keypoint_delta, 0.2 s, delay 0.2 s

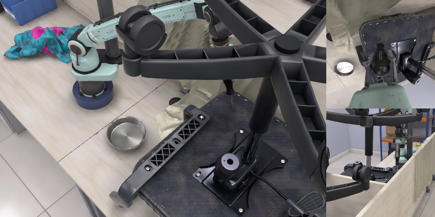R 190 700 666, 28 94 -19, 75 -33 -57, 30. Camera 1828, 0 79 61, 100 0 0

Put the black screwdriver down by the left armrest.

R465518433518497528512502533
